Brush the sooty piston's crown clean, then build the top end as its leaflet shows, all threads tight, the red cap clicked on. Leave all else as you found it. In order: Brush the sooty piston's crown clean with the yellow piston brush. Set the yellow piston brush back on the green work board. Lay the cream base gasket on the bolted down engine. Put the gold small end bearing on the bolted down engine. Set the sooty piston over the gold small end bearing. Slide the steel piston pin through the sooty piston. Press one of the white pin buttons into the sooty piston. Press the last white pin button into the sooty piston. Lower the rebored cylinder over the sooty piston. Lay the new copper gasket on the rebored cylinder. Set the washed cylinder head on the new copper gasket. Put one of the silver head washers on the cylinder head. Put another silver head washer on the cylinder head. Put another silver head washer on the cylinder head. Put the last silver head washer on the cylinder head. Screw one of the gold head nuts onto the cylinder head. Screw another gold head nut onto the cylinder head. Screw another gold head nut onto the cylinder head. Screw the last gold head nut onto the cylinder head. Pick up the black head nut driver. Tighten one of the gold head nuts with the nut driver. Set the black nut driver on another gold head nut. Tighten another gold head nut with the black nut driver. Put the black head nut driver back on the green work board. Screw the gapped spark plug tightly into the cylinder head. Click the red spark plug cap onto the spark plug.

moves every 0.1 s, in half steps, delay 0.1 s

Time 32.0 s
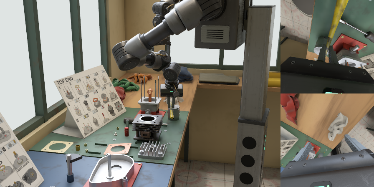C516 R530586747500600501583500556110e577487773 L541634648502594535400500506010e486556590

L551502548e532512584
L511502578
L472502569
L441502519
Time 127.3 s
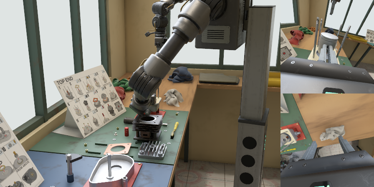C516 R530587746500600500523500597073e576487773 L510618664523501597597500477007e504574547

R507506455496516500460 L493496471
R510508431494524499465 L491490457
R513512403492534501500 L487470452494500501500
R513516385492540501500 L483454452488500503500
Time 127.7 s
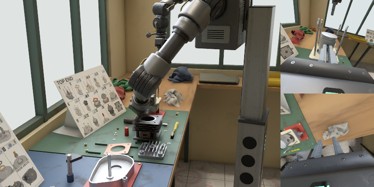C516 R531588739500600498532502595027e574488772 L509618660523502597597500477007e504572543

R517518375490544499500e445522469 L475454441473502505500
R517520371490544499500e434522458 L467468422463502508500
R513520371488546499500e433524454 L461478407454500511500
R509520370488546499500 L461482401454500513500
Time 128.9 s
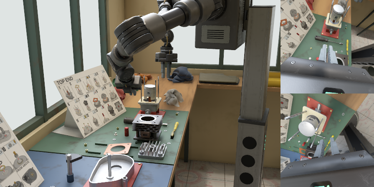C516 R532602666495598479594511532020e535510734 L489603608515574566597500477007e495522509

R471560390489540493500 L458478398452502511500
R467574400489536493500 L456476398450502510500
R467584407489532493500 L456474396450500510500
R468588414491532493500e500586430 L458474396452500511500
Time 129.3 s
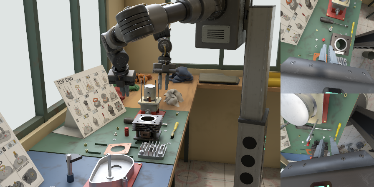C516 R527611647494596474599508509020e532522722 L482599591510589544597500477007e496516507

R468588416491530493500e504582428 L461476401454500511500
R469586420491530495500e508576428 L464476409457500509500
R472578428493526495500 L469480422463500508500e482472516
R476564443494522497500 L475484441469500506500e482472518
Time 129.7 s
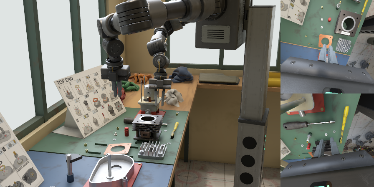C516 R521630629493595469599502486020e533541705 L474594570503599513597500477007e494510508

R483544460494516497500 L481488459479500506500e486476513
R489530477496510500500 L489492475486500502500e489486511
R493514491 L495496487
hold
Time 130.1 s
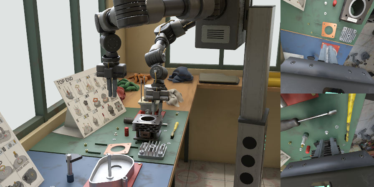C516 R518638621492594467597500477020e534546699 L471592563500600501597500477007e492506509

hold
hold
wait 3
L500498502
hold
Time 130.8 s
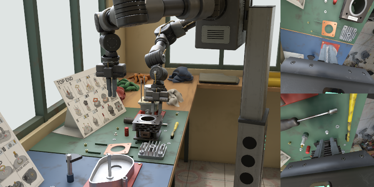C516 R517638621492594467597500477020e534546699 L471592563501600500597500477007e492506509

hold
R500508498
R499516494
R499532488
R498544484
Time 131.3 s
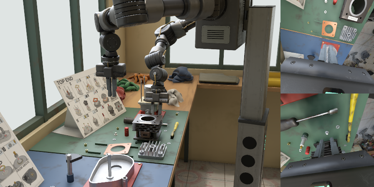C516 R517641620492594467597500477020e535548698 L471592563500600500597500477007e492506509

R498550482
R496546481
R497536488e521532478
R497524492e520528486
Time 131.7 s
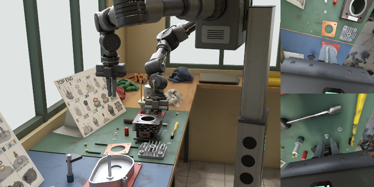C516 R516649617492594467597500477020e537553693 L471592563500600500597500477007e492506509

R498512496
hold
hold
R500500500500502500488
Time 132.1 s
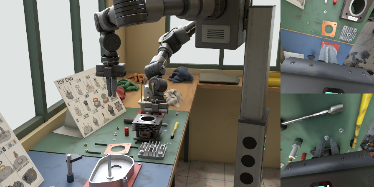C516 R516651616492594467597500477020e540556691 L471592563501600500597500477007e492506510

hold
hold
hold
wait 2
R502490500 L505500505502502500500
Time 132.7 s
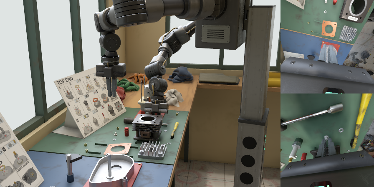C516 R516651616492594467597500476009e540556691 L471592563501600500597500477007e492506510

R502478500 L511502511506502499500
R500454500 L520502522513502495500e507496491
R500434502500498500500 L528502534519502490500e510494487
R500406502500496502500 L539502549528504487500
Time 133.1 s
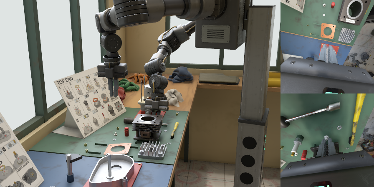C516 R516646616492594467597500476009e539555692 L473592565502600506597499476007e493506509

R502392504500490504500 L547506560536506484500
R503380506496472516500e469426545 L558506571542506483500
R509386513493454527500e473422559 L566504576549506480500
R512402520492436537500 L569502581551506480500
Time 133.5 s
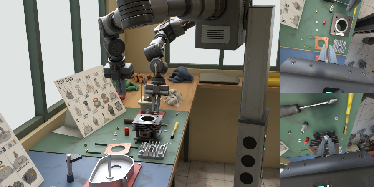C516 R517623618488592463599509492009e532540702 L484593579515594532596495471007e497507504

R516422522491428543500 L569502583553506480500
R514442522490426549500 L569500585553506480500
R514458522492428551500 L567500582553506478500
R513472524494430554500 L567500580553506480500
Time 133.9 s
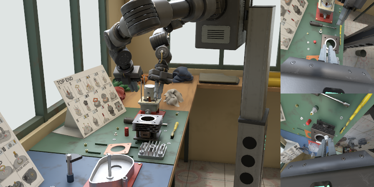C516 R519611622481585451586539534009e532532715 L496593594528576559594493465007e500512502

R516476522495430556500 L567500578555504480500
R515478524497434560500e528500570 L567498578554504482500
R516478522499436562500 L567496578554504482500
R515478524501438564500 L569496579554504482500
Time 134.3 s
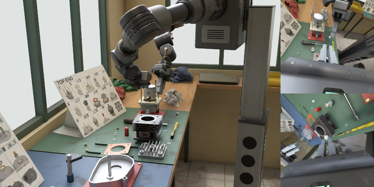C516 R522606626474576440544565562009e537532728 L509593609538548579591495460007e499520505

R515480524500440566500 L566496576552502482500
R513478524502442569500 L562496572550502482500
R513480524504444571500 L557496565548502483500
R516478522506448573500e548524554 L550498556540500487500
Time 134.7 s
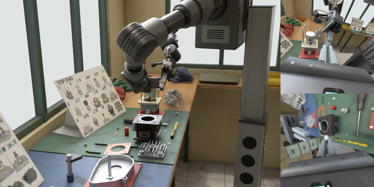C516 R525602630468564430488570570009e545536740 L520592623543516589590498457007e497535513

R516478522505450575500e552526552 L541498547529500489500
R516476522507454577500e553526548 L530498540517500494500
R513476524509458580500 L524498535510500497500
R515478524511462580500 L515500528
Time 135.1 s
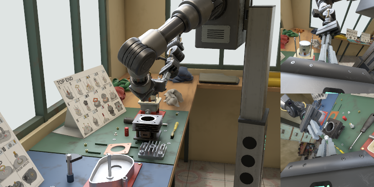C516 R527598634463552423442552563009e552539747 L526592630544501590590500456007e497544518

R515480524509464576500 L510500519
R514482520508470565500 L505500509
R510486515508476553500
R507488509506484539500e532518516
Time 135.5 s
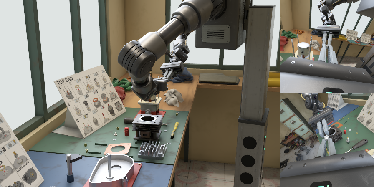C516 R530595638460539417414515549009e562544754 L528592633543500590590500457007e496547521

R505492505503488525500e529518513
R504496502501494512500e521514509
hold
hold
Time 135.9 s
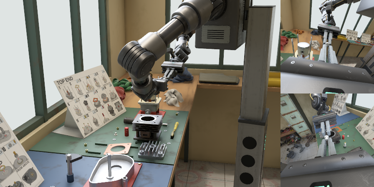C516 R531594639460535415410500543009e567547757 L528592633543500590590500457007e496547521

hold
hold
R500500500
L500500500
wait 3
L502500502
L502498504
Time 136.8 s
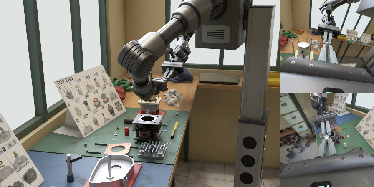C516 R530594639460534415410500543009e567547757 L528592633543500590590500457007e496547521

L505498509
L505498511
L507498511
L505498509
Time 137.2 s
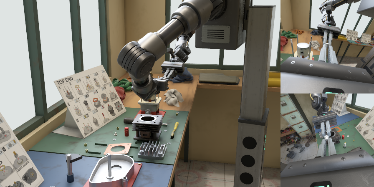C516 R530594639460534415410500543009e567547757 L528592635543500590590500457007e496548522

L503498506
L503498506
hold
L504500504
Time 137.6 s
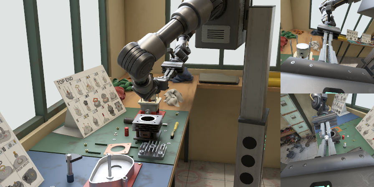C516 R530594639460534415410500543009e567547757 L529591636543500590590500457007e496548522

L502500504
L502500504
L502500504
hold
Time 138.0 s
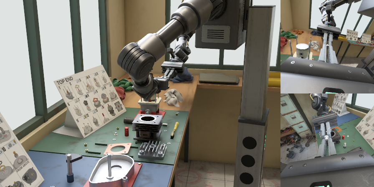C516 R530594639460534415410500543009e567547757 L529592637543500590590500457007e496549523

L504500504
L500500500
hold
hold
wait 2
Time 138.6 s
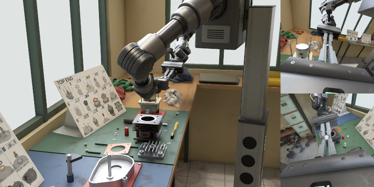C516 R530594639460534415410500543009e567547757 L529592637543500590590500457007e496549523

hold
L500498498
L500498498500500500515
hold
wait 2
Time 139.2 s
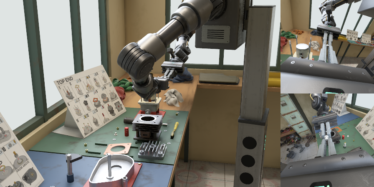C516 R530594639460534415410500543009e567547757 L529591637543500590590500457019e496549523

hold
L502500502
hold
L502500504
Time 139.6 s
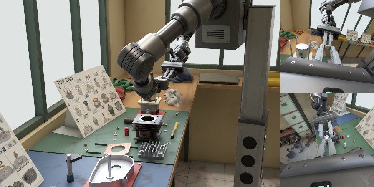C516 R530594639460534415410500543009e567547757 L530591637543500590590500457022e496549523

L502500504
hold
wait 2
L500500500500500500489
hold
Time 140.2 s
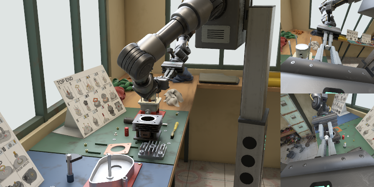C516 R530594639460534415410500543009e567547757 L530591637543500590590500457022e496549524

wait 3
L500500500500500500497
hold
hold
R500500500500500500512
hold
hold
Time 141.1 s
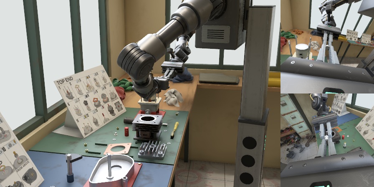C516 R530594639460535415410500543009e567547757 L530592637543500590590500457013e496549524

hold
hold
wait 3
R505496509 L498500496
R510492519 L495500491
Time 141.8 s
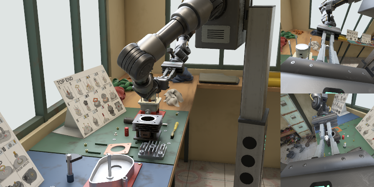C516 R530593640460534415410500543021e567547757 L530592637543500590590500457013e496549523

R513488542504500498500 L487506492500498500500
R513488562511500495500 L480514500500496500500
R507490591523500489500 L470526515500492500500
R501494613532500484500 L462536530500488500500
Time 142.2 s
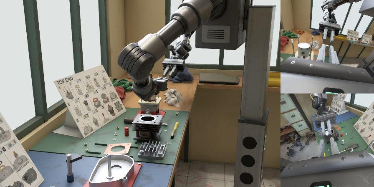C516 R533592648460539417410500543021e571542762 L527593636542500591591500458013e496549523

R493496626539500480500e522382553 L453544541500486500500
R493498630541500479500e519378543 L448550546500484500500
R494498634543500479500e518380532 L444552550500484500500
R496496634545498479500e523396527 L444554550500482500500
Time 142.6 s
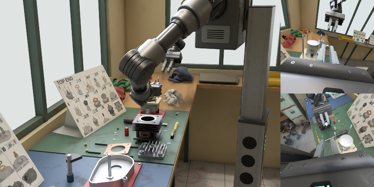C516 R532591674467565431410500544021e576516774 L517603645533500595595500467013e497557531

R496496634545498479500e520410516 L446554546500484500500
R494494636545500479500e511410507 L455556541500486500500
R496494638543500479500e506414501 L470556529498490500500
R496494638543500479500e506436499 L486552516
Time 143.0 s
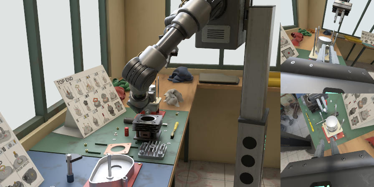C516 R531590696475582449410500543021e579503776 L509612652525499597597500475013e498564538

R496492638543500477500e500446496 L500538516
R496490638545500477500e487446488 L507520525
R496490636545500479500 L507508525
R497492632543500481500e482468486 L504504519
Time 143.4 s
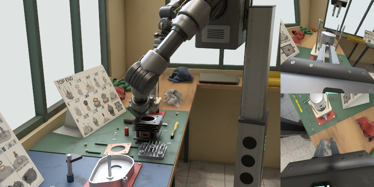C516 R530588722488596473410500543021e580492776 L508618656524500597597500476013e501569543

R496492618538500482500e480480486
R497492594530500485500
R498492566523500489500
R499494544515500492500
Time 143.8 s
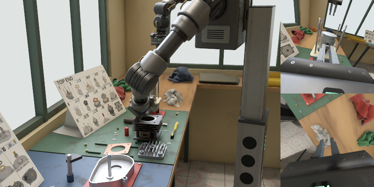C516 R530587742497600495410500543021e577487774 L509618658523500597597499477013e501570545

R499498522
R499500510504500498500
hold
hold
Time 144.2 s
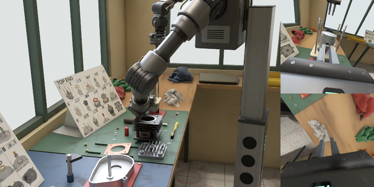C516 R530586747500600500410500543021e575486772 L509618658523500597597500477013e501570545

hold
L502498504
L503498510
L504498515
L504500515500500502500
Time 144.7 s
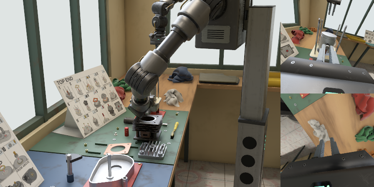C516 R529586747500600500410500543021e575486772 L509618660523500597597499477013e501570546

hold
hold
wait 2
L500500504
L501500508
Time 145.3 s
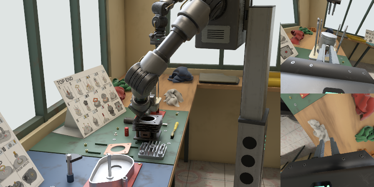C516 R529586746500600500410500543021e575486772 L509618661523500597597500477013e500570547

L503500512
L505498513
L505498513
L503498510
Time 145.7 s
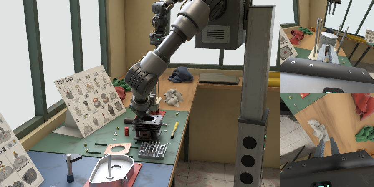C516 R529586747500600500410500543021e575486772 L510618662523500597597500477013e500571548

L501500508
L501500506
L502500504
hold
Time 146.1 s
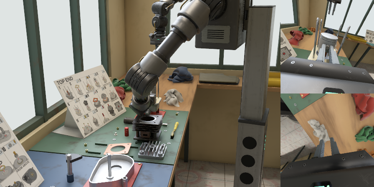C516 R529586747500600500410500543021e575486772 L510618664523500597597500477013e501571549

hold
L500500500502500500506
hold
hold
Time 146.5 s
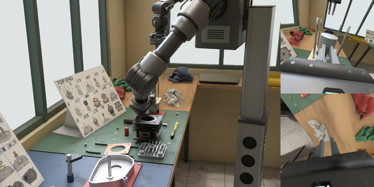C516 R529586747500600500410500543021e575486772 L510618664523500597597501477014e501571550

hold
hold
L500500496
L499500494
L497500490
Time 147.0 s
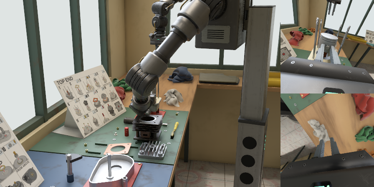C516 R529586747500600500410500543021e575486772 L510618664523500597597501477019e501572550

L497500490
hold
hold
hold
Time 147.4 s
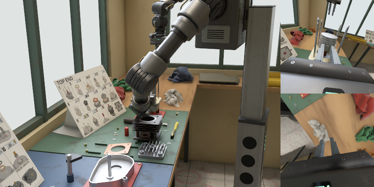C516 R529586747500600500410500543021e575486772 L510618663523500597597501477019e501571548

L500500500500500500489
hold
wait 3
L502498502
L502498504
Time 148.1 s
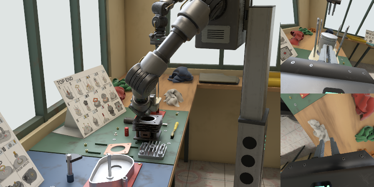C516 R529586747500600500410500543021e575486772 L510618663523500597597501477007e501571548

L503500508
hold
L501500506
hold
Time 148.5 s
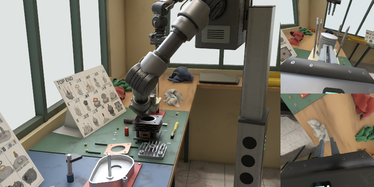C516 R529586747500600500410500543021e575486772 L510618664523500597597501477007e501572549

hold
hold
hold
hold
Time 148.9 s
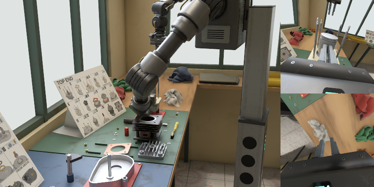C516 R529586747500600500410500543021e575486772 L510618664523500597597501477007e501572549

L499500492
L496498481500500500514
L492486465
L487476456496500502500
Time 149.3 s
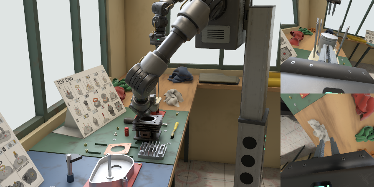C516 R529586747500600500410500543021e575486772 L510618662523500597597501477007e501570547

L470482446477502511500
L453502438453504521500
L436526426434506533500
R500500500 L431546417423508535500
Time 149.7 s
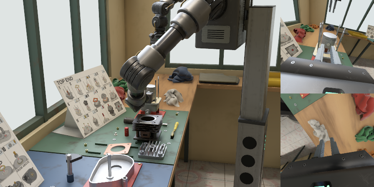C516 R530586746500600500410500543021e575486772 L503616652524520595597504475021e492555537

L426556413419510537500
L424558409417512535500e441402519
L422556406417514535500
L421554404415516534500
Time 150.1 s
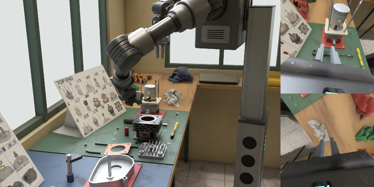C516 R530586746500600500410500543021e575486772 L490626635519568571593511465021e481537538

L423550404416518530500
L424544407418518529500
L433536418429516524500
L445528433441512519500
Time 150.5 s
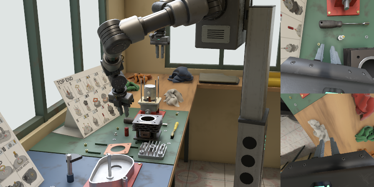C516 R529586746500600500410500543021e575486772 L476635617508596526587506450021e474529553

L461518455458508513500
L475512471473506509500
L487506486
hold
